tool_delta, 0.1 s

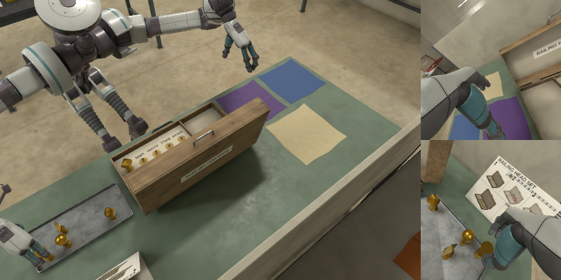R -620 945 281, 0 100 0, 80 0 -60, 55, tips 21 20 153, 30 96 155, 5 96 154. L 90 748 998, 0 100 0, -74 0 67, 119, tips 22 14 152, 30 -130 154, 6 -130 154. Base. Camera 1056, -3 79 61, 100 4 0

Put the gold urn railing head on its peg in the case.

R501500505500499500499t500500500i500499499m500500500 L500500500 B500500500
